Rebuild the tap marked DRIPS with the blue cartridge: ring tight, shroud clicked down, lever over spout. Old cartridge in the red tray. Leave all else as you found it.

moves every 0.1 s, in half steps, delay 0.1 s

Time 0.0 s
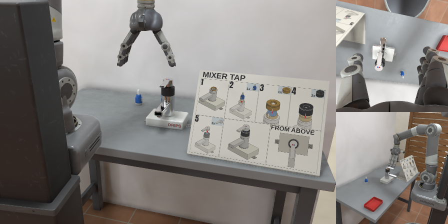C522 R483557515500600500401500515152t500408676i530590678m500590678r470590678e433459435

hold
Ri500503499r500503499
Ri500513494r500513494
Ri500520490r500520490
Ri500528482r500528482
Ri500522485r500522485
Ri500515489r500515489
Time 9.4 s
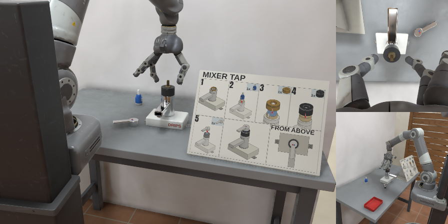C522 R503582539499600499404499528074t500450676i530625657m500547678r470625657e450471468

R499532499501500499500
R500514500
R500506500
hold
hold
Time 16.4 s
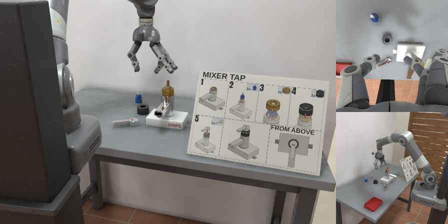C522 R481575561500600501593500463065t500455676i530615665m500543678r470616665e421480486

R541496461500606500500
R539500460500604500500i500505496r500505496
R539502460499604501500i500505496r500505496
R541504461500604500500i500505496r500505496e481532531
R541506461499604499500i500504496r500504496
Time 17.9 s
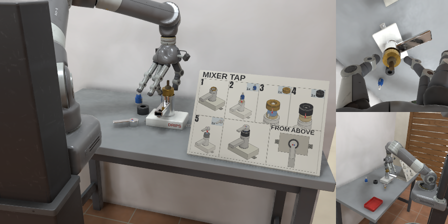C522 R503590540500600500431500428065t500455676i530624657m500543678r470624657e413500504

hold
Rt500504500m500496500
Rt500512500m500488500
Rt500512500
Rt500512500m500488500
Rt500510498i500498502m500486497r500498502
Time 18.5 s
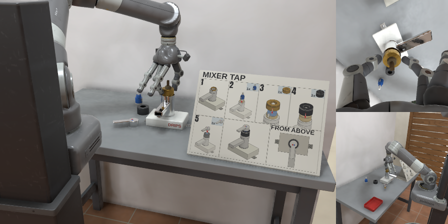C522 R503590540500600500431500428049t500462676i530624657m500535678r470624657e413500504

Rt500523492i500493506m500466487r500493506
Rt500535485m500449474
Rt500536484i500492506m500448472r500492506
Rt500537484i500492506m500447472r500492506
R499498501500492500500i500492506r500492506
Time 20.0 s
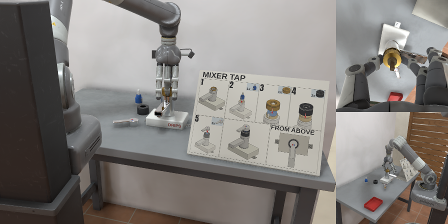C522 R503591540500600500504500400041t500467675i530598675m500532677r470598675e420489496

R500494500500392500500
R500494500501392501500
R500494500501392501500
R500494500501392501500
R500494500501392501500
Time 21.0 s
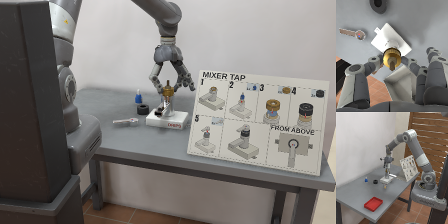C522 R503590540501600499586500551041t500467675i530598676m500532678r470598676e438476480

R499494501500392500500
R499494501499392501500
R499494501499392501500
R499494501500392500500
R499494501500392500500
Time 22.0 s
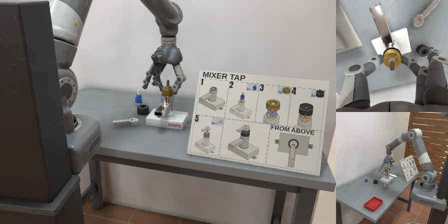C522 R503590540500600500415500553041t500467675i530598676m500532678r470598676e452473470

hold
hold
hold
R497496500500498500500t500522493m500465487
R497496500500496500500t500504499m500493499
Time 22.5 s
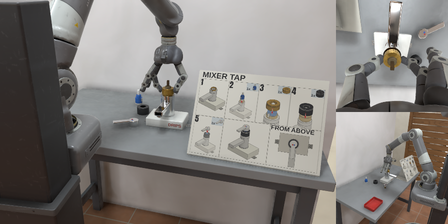C522 R503590540500600500403500525041t500467675i530598676m500532678r470598676e453473470

R499498501499502499500t500499500m500501500
R499500501499514499500t500498500m500502500
R497502500500550500500t500497500m500503500
R499502499500588500500t500494500i500505497m500505500r500505497
R499502499499606501500t500493500i500514491m500506500r500514491
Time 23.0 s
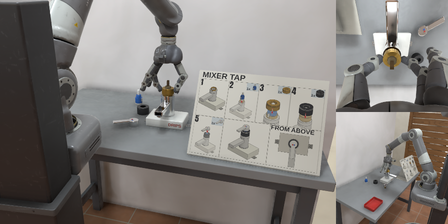C522 R503590540500600500408500539048t500464676i530598676m500534678r470598676e452473470

R499500499500608500500t500495500i500519487r500519487
R501500499500608500500i500519487r500519487
R499500499500608500500i500514490m500501500r500514490
R500500500500606500500i500508493r500508493
R500500500500606500500i500504497r500504497
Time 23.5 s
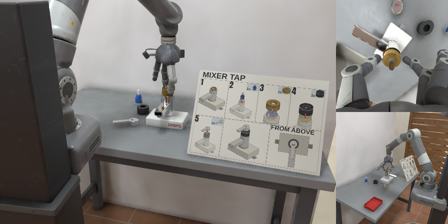C522 R503590540500600500485500599059t500458676i530621661m500540678r470621661e446473474

R500500500500608500500i500502498r500502498e472508520
R500500500500606500500i500504496r500504496
R499500501500606500500i500502498r500502498
R500498500500606500500
R500500500500606500500
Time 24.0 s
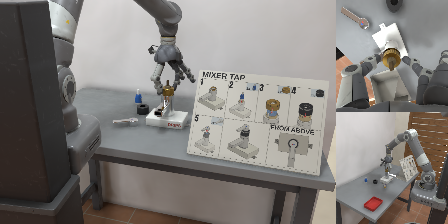C522 R503590540500600500577500564059t500458676i530625657m500540678r470625657e440475479

R500500500500606500500
R499500499500606500500
R499500499500606500500e464518529
R500500500500608500500
R500502500500606500500
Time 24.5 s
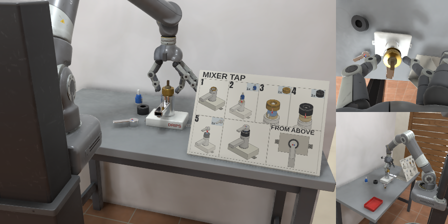C522 R503590540500600500595500467059t500458676i530625657m500540678r470625657e432479485

R501500499500606500500
R500500500499606499500
R499500501499606499500
R499500501500606500500
R501500499500606500500
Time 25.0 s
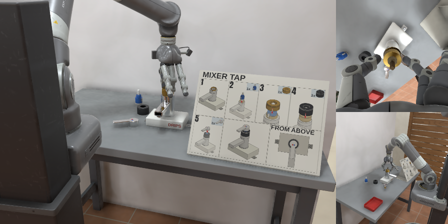C522 R502590540500600500521500402059t500458676i530625657m500540678r470625657e422487494

R501500499500600500500
R499502501500562500500
R500502500
hold
hold
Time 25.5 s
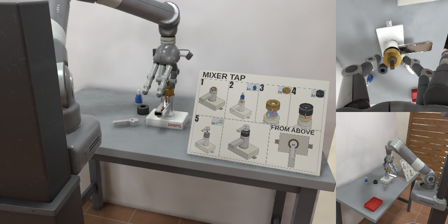C522 R502590540500600500454500411059t500458676i530625657m500540678r470625657e416495501

R500500500500496500500t500504500m500496500
R500500500500494500500t500512500m500488500
R500500500500494500500m500488500
R500498500500492500500t500510498i500497502m500486497r500497502
R500498500500478500500t500520493i500493506m500468487r500493506
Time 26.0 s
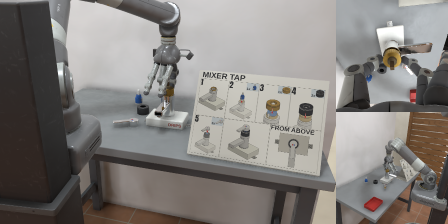C522 R503590540500600500457500410045t500465676i530625657m500533679r470625657e416494500

R500500500500460500500t500533486i500493506m500450474r500493506
R500496500500428500500t500535484i500492506m500447471r500492506
R500494500500400500500t500538484i500492506m500445470r500492506
R500492500500388500500t500537484i500492506r500492506
R500492500500386500500i500492505r500492505
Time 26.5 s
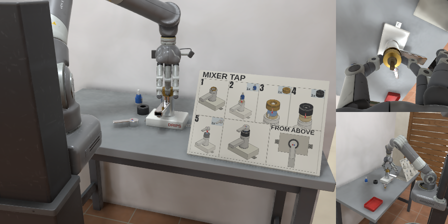C522 R503590540500600500510500400041t500467675i530615665m500532677r470615665e421488495

R500492500501388501500i500492505r500492505e534468466
R500492500501388501500i500492505r500492505
R501492501501386501500i500492505r500492505
R501494501501386501500i500492505r500492505
R500494503503388500500
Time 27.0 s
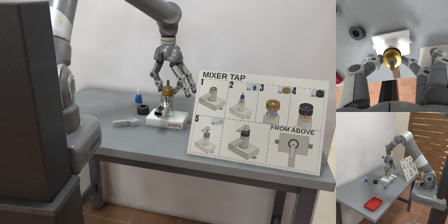C522 R503590540500600499593500463041t500467675i530604672m500532677r470604672e431479486

R500492503503388500500
R500492503500388500500
R500494503500390500500
R499494501500392500500
R499492501500392503500
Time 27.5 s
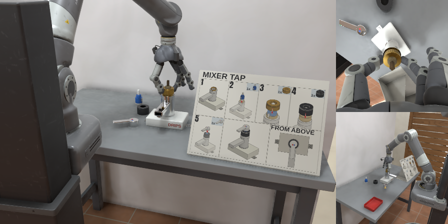C522 R503590539501600500577500563041t500467675i530598675m500531677r470598675e440475478

R497492503499392501500
R497494503500392500500
R497494503500392500500e515496487
R497492503499392501500
R497492503499394501500
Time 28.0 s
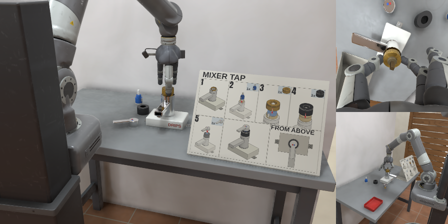C522 R503590540501600500485500599041t500467675i530598676m500531677r470598676e446473474

R497494500499396501500
R497494500500396500500
R497494500500398500500
R497494500500410500500
R497494500500450500500
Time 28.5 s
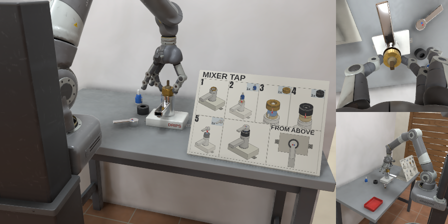C522 R503590540500600500409500540041t500467675i530598676m500531677r470598676e452473470

R497494500500486500500
hold
hold
R497494500500498500500t500525491m500461484
R497496500t500506499m500490498
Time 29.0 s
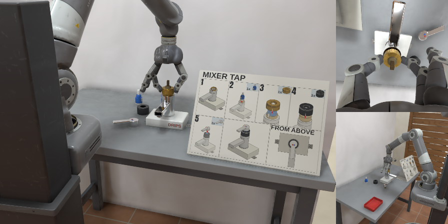C522 R503590540500600500402500518041t500467675i530598676m500531677r470598676e453473469

Rt500499500m500501500
R497498500499512499500t500498500m500502500
R499500499499550499500t500498500m500503500
R499500499500588500500t500496500i500503498m500505500r500503498
R499502499500604500500t500494500i500514491m500506500r500514491
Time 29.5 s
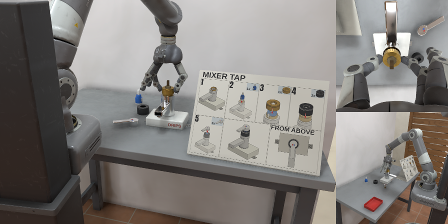C522 R503590540500600500409500542048t500463676i530598676m500534678r470598676e452473470

R500502497499606501500t500493500i500520487r500520487
R500500500500606500500t500496500i500519487r500519487e476504519
R500500500500606500500i500514490r500514490
R499500499500604500500i500509493r500509493
R501500499500604500500
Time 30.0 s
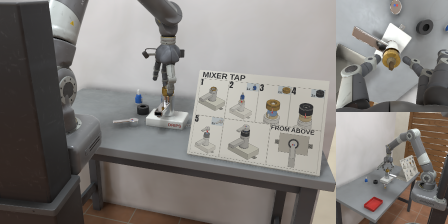C522 R502590540500600500488500599059t500457676i530621660m500540678r470621660e446473474

R501500499500606500500i500502498r500502498
R500500500500608500500
R499500501500610500500
R500500500500610500500i500503497r500503497e469510523
R500498500500610500500
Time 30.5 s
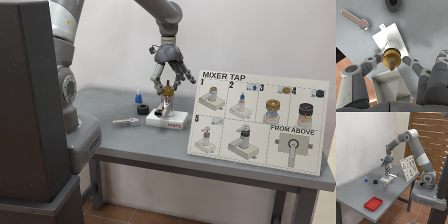C522 R503590540500600500579500561059t500457676i530622660m500540678r470622660e441475478

R500500500500610500500
R500500500500610500500
R500500500500612500500
R500500500500614500500
R499500499499614499500
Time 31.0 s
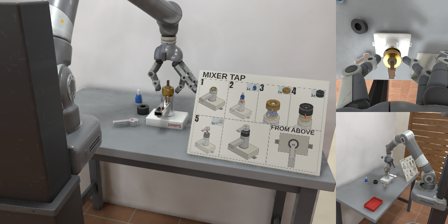C522 R503590540500600500592500460059t500457676i530622659m500540678r470622659e432479485

R500500500499614499500e458532537
R499500501500616500500
R500500500500616500500
R501500499500616500500
R500502500500610500500
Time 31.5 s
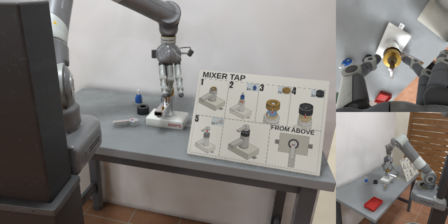C522 R503590540500600500505500400059t500457676i530622659m500540678r470622659e422487494

R499502501500570500500
R500500500500524500500
hold
hold
R500500500500496500500t500503500i500502498m500497500r500502498
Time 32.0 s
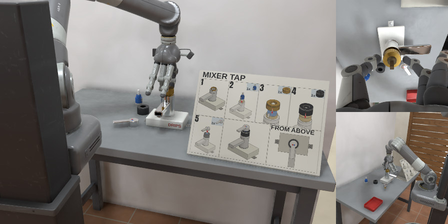C522 R503590540500600500463500407059t500457676i530622659m500540678r470622659e417493499

R500500500500494500500t500512500m500488500
R500500500500494500500
R500500500500492500500t500503499m500495499
R500500500500478500500t500513496i500501499m500478493r500501499
R500500500500458500500t500527490i500497502m500457481r500497502
